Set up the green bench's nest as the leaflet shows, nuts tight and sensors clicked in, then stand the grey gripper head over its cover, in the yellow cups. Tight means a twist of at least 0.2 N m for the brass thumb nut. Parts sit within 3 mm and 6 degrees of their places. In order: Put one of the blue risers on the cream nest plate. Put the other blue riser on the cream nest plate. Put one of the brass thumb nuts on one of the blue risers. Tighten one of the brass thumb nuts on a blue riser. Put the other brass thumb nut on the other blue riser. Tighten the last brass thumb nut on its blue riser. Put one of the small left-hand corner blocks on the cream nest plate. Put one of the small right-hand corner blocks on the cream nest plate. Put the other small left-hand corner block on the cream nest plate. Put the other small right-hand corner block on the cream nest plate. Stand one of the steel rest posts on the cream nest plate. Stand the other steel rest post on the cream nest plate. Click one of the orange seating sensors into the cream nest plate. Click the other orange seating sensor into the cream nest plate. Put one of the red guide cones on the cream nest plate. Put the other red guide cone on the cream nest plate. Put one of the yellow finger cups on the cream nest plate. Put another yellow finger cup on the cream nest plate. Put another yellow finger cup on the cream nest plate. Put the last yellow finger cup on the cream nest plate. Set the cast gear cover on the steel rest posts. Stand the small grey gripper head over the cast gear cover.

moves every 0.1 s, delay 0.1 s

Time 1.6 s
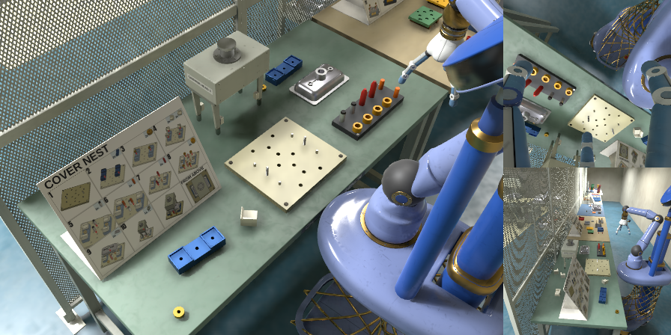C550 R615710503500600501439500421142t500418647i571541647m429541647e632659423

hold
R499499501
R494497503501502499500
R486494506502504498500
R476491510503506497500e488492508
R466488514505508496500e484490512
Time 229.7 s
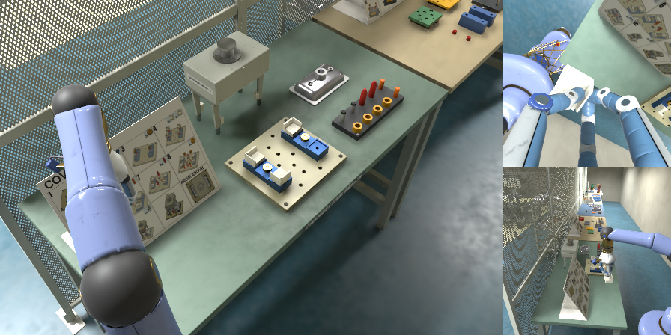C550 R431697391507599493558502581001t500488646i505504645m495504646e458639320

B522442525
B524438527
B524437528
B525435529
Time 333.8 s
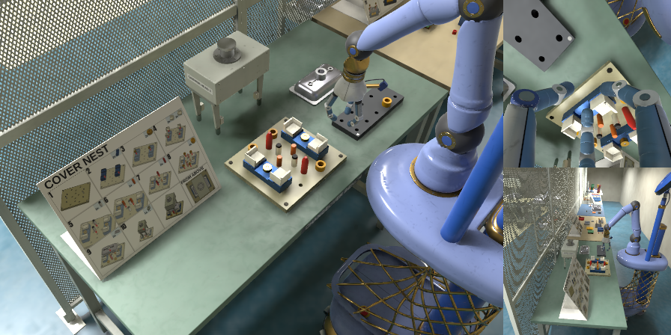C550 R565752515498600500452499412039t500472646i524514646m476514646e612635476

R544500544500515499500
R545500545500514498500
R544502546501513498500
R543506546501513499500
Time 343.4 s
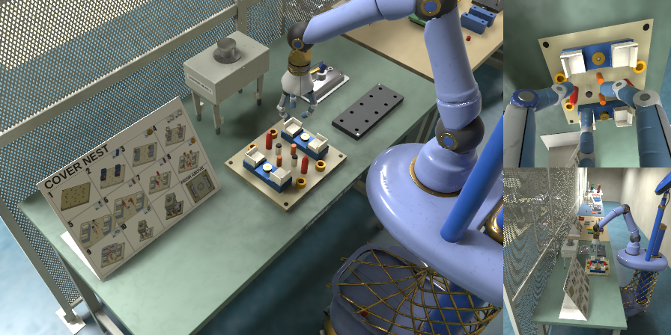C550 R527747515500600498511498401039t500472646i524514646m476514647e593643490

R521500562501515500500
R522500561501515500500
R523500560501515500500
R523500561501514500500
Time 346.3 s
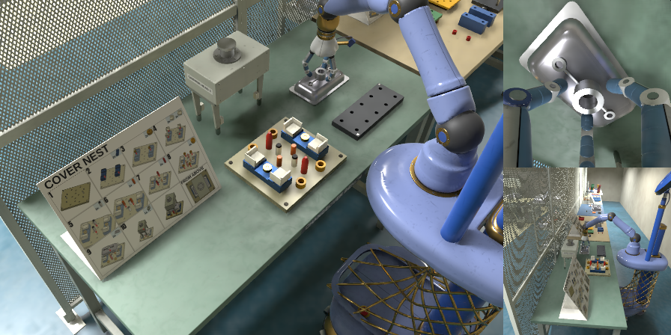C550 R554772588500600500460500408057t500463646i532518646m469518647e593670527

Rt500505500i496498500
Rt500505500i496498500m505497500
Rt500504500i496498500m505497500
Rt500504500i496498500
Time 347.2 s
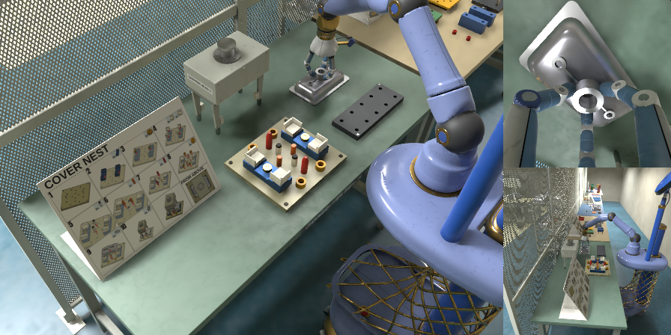C550 R554772588500600500460500408036t500475647i523514647m477513647e593670527

Rt500515493i480489490m523487489
R500497500t500517493i479488489m523487488
R501491500
R500485500t500517493i479488489m522487488
R500481500t500519491i476486486m524485485
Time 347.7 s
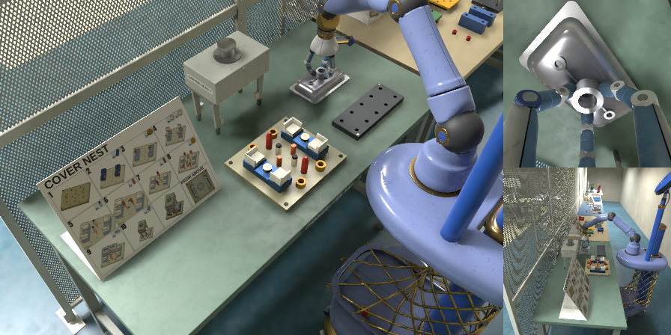C550 R554770588500600500460500408032t500476646i522513646m480512646e593670527

R499475498t500521489i473485484m527484483
R499470495t500522489i472484483m528483482
R496467487
R492467477i473484483
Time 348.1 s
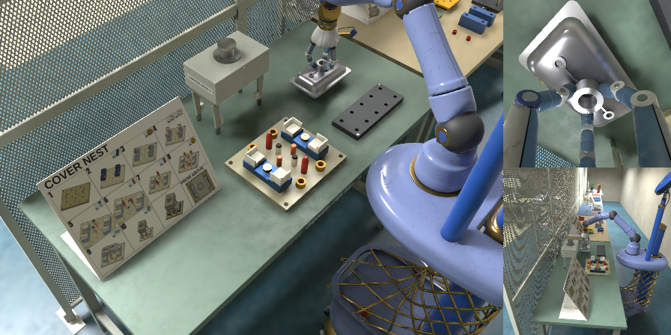C550 R554760587500600500460500408031t500477646i521513646m480512646e595666524

R487470466
R485475457
R483480452
R482484450e497479469
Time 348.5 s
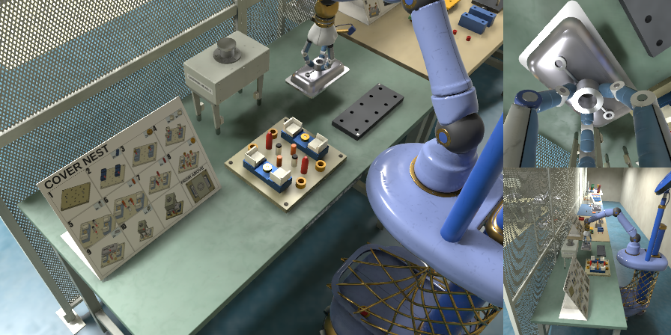C550 R549751574500600501460501408031t500477646i521513646m480512646e595656514

R481486449e497482469
R482487449e499484472
R482487450e500486474
R482487450
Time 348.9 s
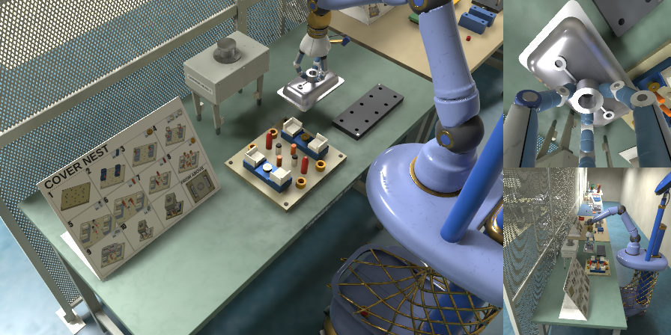C550 R541745553500600501460501408031t500477646i521513646m480512646e595648501

R482487449
R482487450
R482487450
R482487449
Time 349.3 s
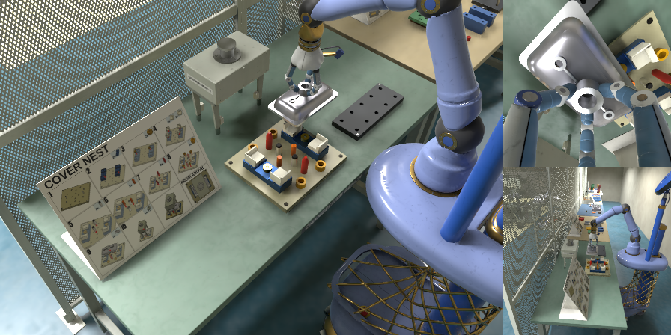C550 R532740530500600501460500408031t500477646i521513646m480512646e595643491

R482488449
R482490449
R482497452t500522489i473483483m527482482
R484505457
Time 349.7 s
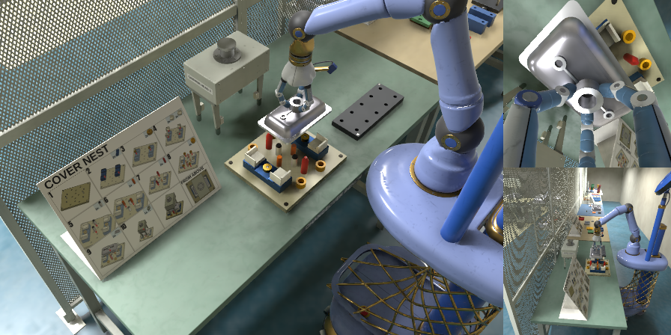C550 R525737508500600500460500408031t500477646i521513646m480512646e595640483

R488514468
R493521481
R498521491
R500514497
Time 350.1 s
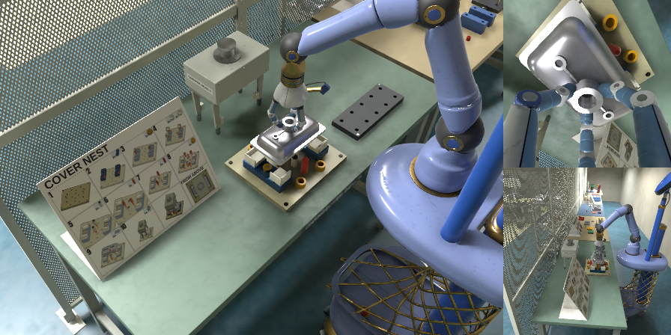C550 R520745496500600500460500408031t500476646i521513646m480511646e591642481

R501506499
hold
hold
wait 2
R500501501500499501500
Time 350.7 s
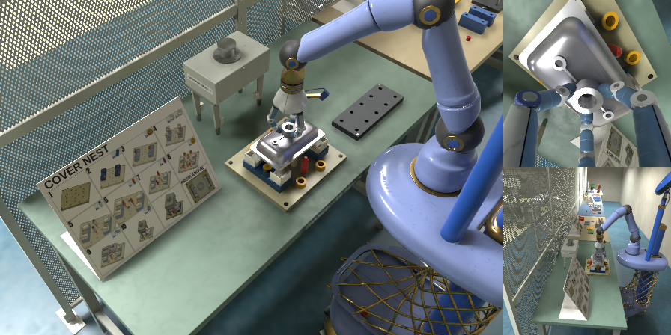C550 R520748496500600500460500408031t500476646i521513646m480511646e589643482

R500504501500498501500
R501505501
R501504500
R501504500
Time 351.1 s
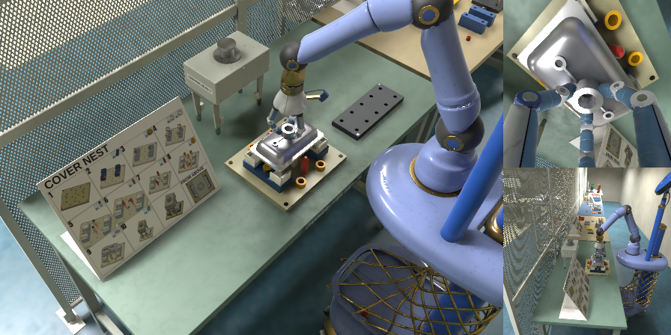C550 R520750496499600500462499408031t500476646i521513646m480511646e588643482

R500505500
R500506500
R500507500
R501507500
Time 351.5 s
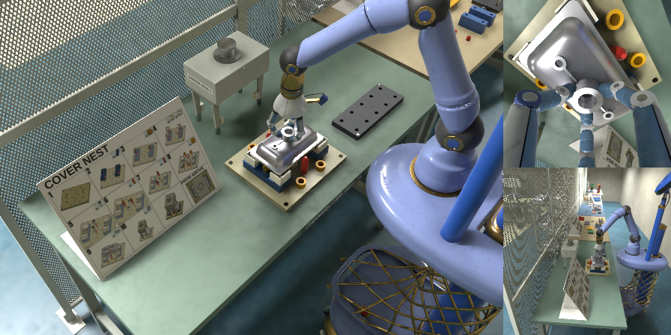C550 R520753496499600500462499408031t500476646i521513646m480511646e587644483

R501506500
Ri474482483m527482483
hold
hold
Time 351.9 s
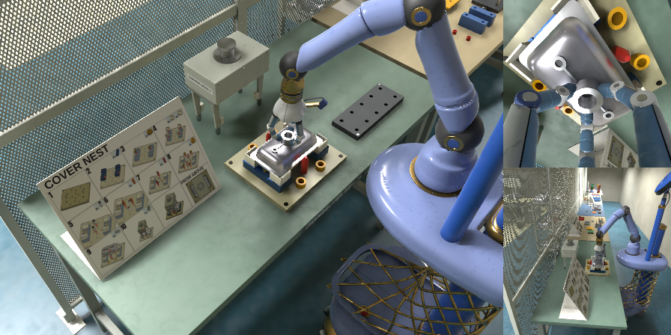C550 R520756496499600500462499408031t500476646i521513646m480511646e585645484

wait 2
R500500500t500512495i486490493m514490493
Rt500500501i499500500m501500500
Rt500499500i501500500m499500500
Rt500499500i501501500m499501500
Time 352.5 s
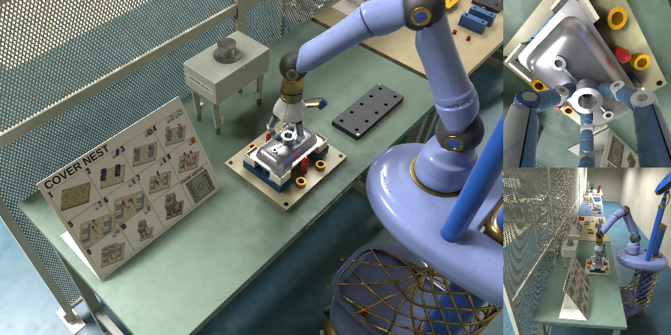C550 R520757496499600500462499408032t500476646i521513646m479511647e585645484

Rt500499499i501501499m499501499
Rt500498499i502501499m498501499
Rt500492500i507503500m492504500
Rm493504500
Ri504502500
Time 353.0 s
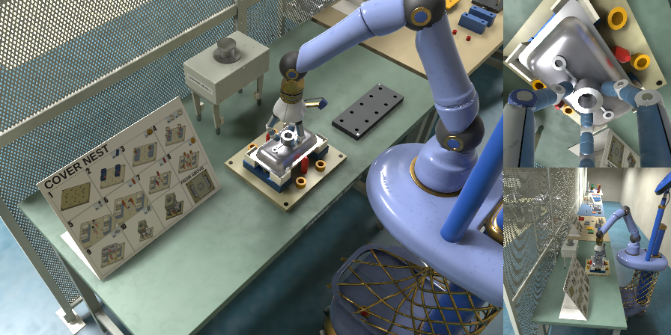C550 R520756496499600500462499408042t500471646i525515646m475514646e585645484

Rt500499500i501501500
R501497500
R501492500
R500487500
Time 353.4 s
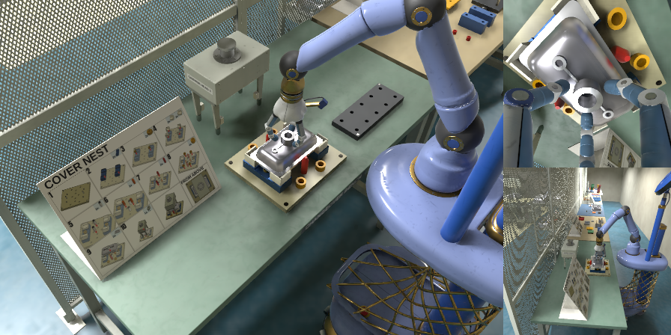C550 R520756496499600500462499408051t500466646i529517646m470517646e586645484

R499484500
R500477503500505500500
R502468509500513500500
R505461517500525500500
